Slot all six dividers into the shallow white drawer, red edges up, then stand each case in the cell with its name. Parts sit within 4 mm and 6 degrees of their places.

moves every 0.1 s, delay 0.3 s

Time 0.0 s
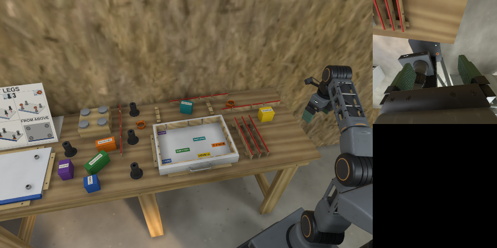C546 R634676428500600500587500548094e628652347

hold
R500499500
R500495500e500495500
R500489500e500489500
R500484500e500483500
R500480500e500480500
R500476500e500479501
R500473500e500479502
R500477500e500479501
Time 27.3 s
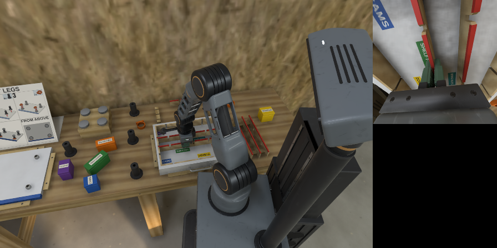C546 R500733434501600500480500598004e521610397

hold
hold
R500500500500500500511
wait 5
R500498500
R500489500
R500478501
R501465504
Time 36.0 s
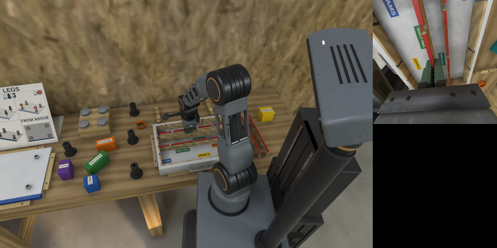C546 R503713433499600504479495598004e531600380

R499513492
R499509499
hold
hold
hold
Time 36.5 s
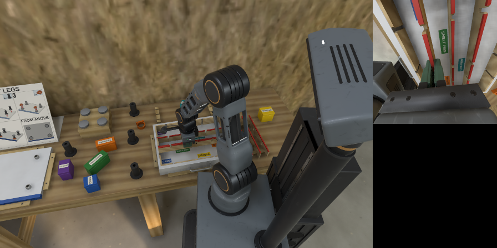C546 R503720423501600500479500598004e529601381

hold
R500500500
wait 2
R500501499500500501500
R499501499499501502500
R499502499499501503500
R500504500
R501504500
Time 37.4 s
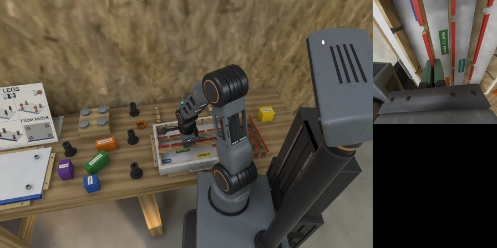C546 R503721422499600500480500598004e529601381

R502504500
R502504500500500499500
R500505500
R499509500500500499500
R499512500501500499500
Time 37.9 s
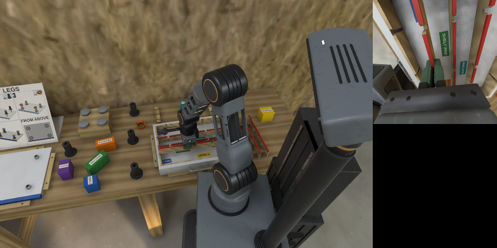C546 R503722422497600499480500598004e528602383

R499515500
R500516500500500499500
R500515501
R500512500
R500506500
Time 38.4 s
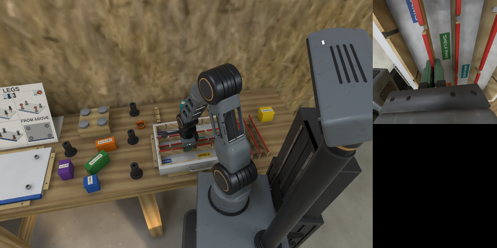C546 R503729422499600500480500598004e524605388

R500502500
hold
R500501500
R500500500
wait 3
R500500500500500500511
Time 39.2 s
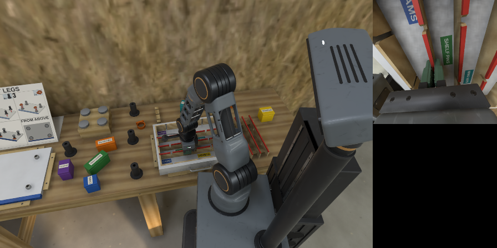C546 R503733422500600499480500598004e523606391

hold
hold
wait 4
R500492500
R500482500
R505469501500503500500
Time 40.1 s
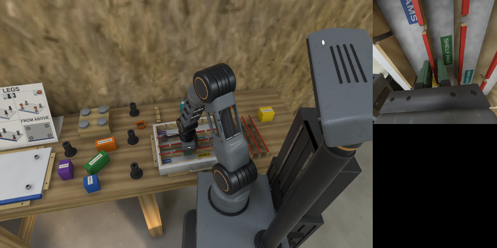C546 R503733422500600499480500598015e523606391

R511460503500506500513
R525465508500512500500
R540477514500518500500
R549488518499523499500
R552494519499525499500
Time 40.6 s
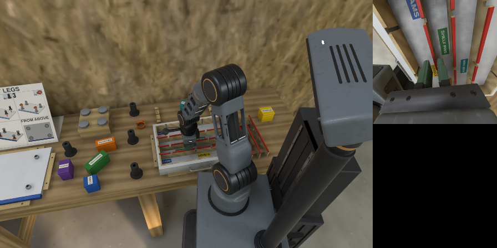C546 R506718424499600500486500599016e533600378

R553498519500526499500
R553500519500528499500
R553500518500529499500
R554500518500529499500
R554500519500529499500
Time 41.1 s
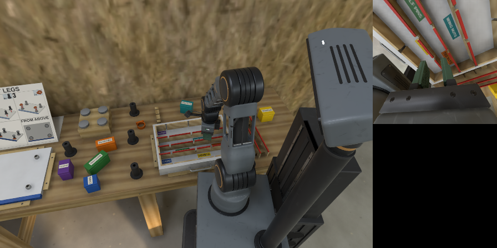C546 R532713433499600500530501595028e541599379

R553501519500529499500
R553501519500529499500
R553501518500528499500
R553503519500526499500
R552505518500524499500
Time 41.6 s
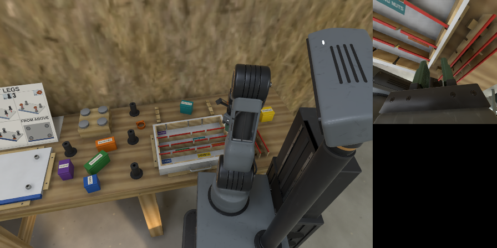C546 R560713444499600500575501567028e549602387

R546509517500521499500
R538514513500517499500
R525516509500511499500
R512514505501506500500
R504509502501503500500
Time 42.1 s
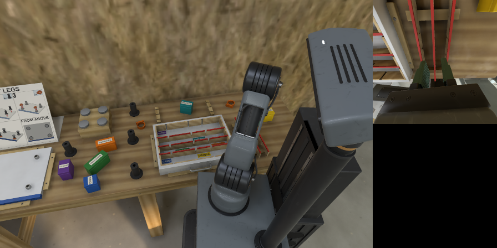C546 R586716453500600499596501529028e561609397

R501504500
hold
hold
hold
R500508500
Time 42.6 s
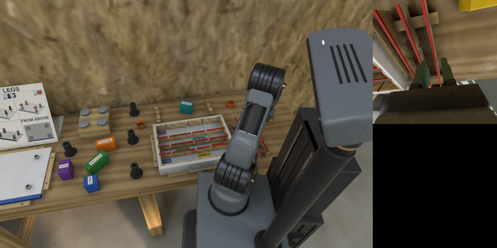C546 R591721455500600500598500521028e563611400

R500517499499500500500
R500524499
R500524500500500500472
R500520500
R500513500
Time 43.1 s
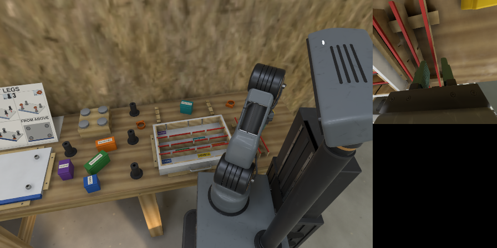C546 R591727455500600499598500521028e565614403

R500507500
hold
hold
hold
hold
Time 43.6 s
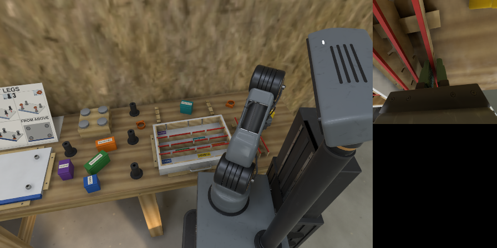C546 R591734455500600499598500521005e567618407

hold
R500490500
R500479499
R500466499
R497458499
R483461498
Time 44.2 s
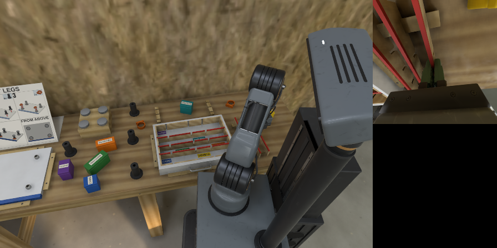C546 R591729455500600500598500520004e565615404

R466471496
R453483495
R447492494
R446498494
R445500494
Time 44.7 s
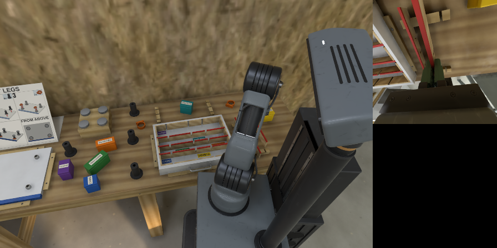C546 R578712453500600500598500521004e556606393

R445501494
R445502493
R445504493
R447506494
R454511495
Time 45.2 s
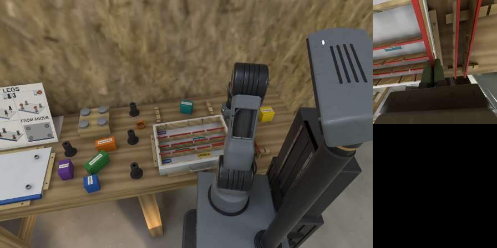C546 R549712449501600499598500521004e545602388

R464516496
R479517498
R491515499
R498509500
R500504500
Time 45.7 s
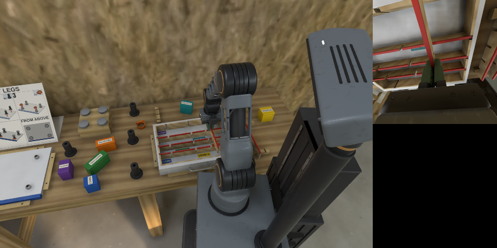C546 R528718446500600499598500521004e537604391

hold
hold
hold
R500502500
R500505500498501499500
R500506500
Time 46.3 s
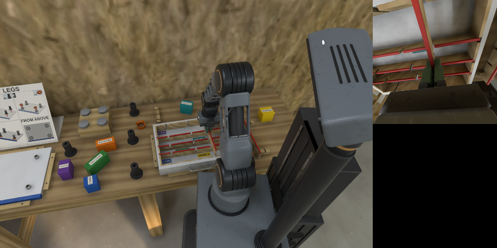C546 R528720446500600499598500521004e537604393

R500505501498500499500
R500504502
R499503503500500500500
R499503502501500501500
R500505500502500501500
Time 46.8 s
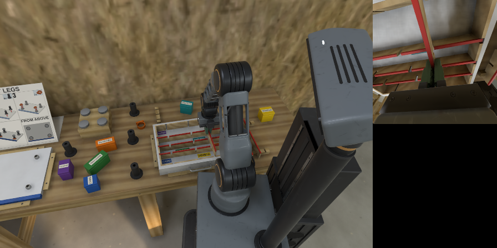C546 R528723447501600496598499520004e536606396

R500509500502500500500
R500512499502500500500
R500514499
R500516500
R500515500
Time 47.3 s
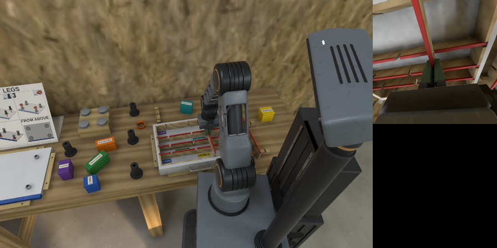C546 R527727447501600499598500520004e536607398

R500512500
R500506500
R500502500
hold
hold
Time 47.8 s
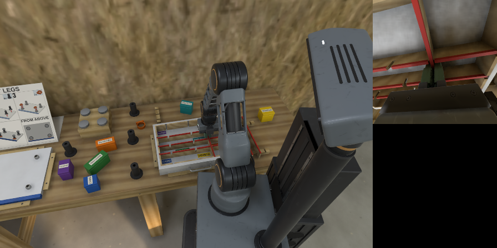C546 R528733447500600500598500520004e535610403

R500500500
hold
hold
hold
R500500500500500500511
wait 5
R500497500
R500489500
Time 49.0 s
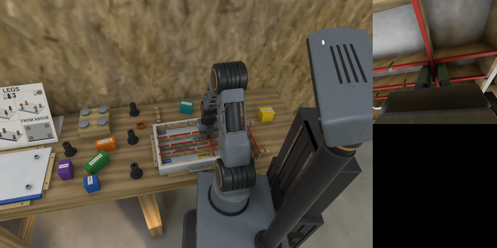C546 R528733447500600500598500520015e535610403

R502478500
R505465500
R514462501500500500513
R531471503
R545483504
R551492505
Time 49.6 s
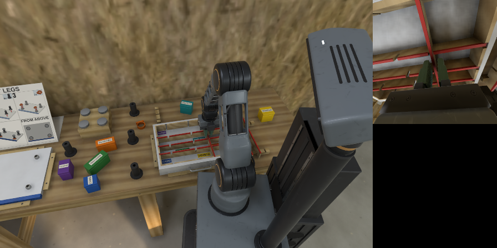C546 R529722447500600500598500520015e538604393

R552497505
R552499506
R552501506
R552503505
R549506505500499500500
